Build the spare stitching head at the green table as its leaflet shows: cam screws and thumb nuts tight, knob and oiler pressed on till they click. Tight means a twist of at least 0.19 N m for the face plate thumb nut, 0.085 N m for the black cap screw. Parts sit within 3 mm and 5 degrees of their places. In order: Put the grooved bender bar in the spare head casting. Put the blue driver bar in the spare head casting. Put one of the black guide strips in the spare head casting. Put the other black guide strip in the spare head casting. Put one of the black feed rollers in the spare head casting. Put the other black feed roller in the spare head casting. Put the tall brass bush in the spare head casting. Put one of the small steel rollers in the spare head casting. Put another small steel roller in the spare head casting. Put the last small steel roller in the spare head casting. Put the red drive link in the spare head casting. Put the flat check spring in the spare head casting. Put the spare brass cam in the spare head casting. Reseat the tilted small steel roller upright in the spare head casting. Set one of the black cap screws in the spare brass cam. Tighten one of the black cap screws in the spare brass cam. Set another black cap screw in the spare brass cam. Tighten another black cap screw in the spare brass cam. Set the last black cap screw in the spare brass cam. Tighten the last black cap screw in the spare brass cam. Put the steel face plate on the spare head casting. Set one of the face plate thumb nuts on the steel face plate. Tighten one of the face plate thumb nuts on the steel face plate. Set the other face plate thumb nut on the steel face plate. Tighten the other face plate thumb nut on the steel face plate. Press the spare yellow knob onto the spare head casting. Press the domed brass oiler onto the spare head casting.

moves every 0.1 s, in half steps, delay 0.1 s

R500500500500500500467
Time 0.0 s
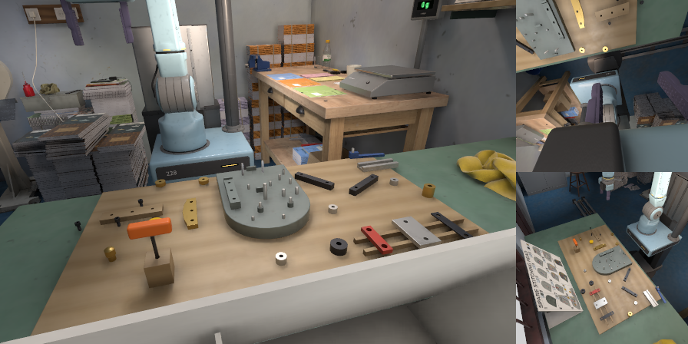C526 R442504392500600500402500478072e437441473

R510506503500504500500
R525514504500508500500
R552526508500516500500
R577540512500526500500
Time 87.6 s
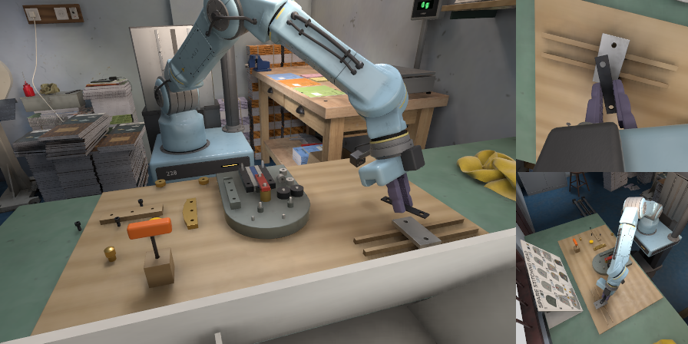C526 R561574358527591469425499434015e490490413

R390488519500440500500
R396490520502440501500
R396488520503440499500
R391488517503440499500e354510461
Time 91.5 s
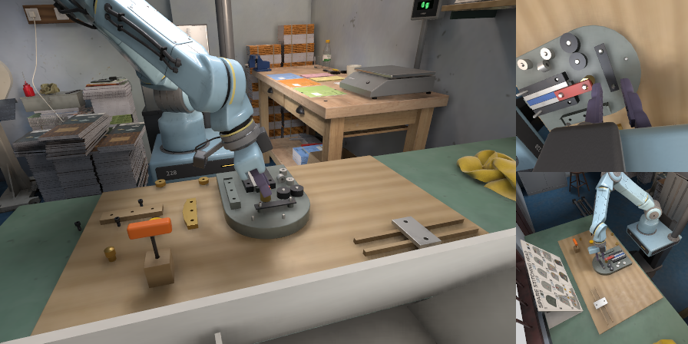C526 R500567369535594500501499400025e423477404

R422518508507586521500
R423518511510588521500
R422520513515588519500
R424522513518588518500
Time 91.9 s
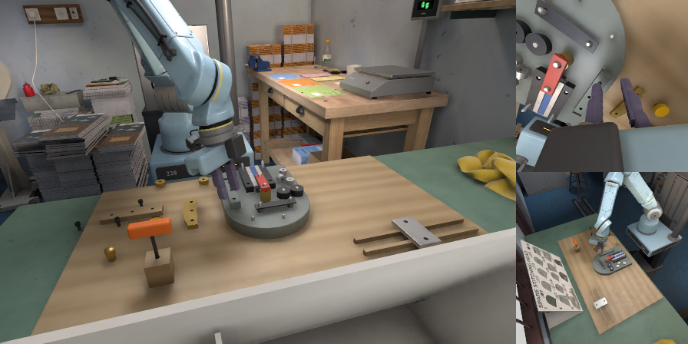C526 R484570371516598489442500419025e432465416

R428524513518582513500
R438524512518570509500
R457522510513548506500
R479518505507524504500
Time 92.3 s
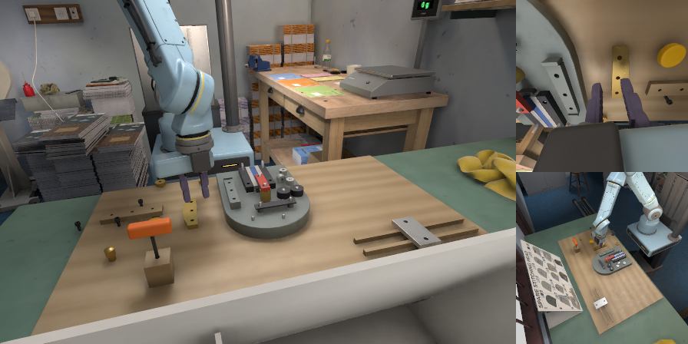C526 R469575373501600497406500467025e435463418

R495510502504508502500
hold
hold
hold
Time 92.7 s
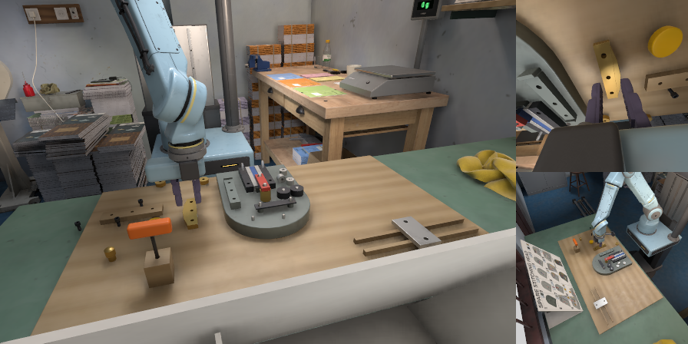C526 R466577374500600500402500478025e436464417

R500500500500500500511
hold
hold
hold
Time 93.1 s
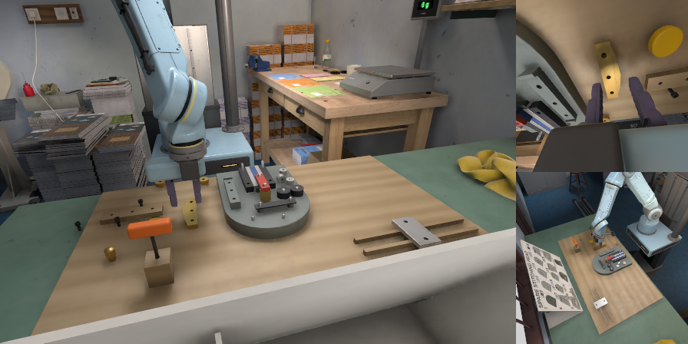C526 R466577374500600500402500478036e436464417

R502506501
R504516502
R502524501
R500526500
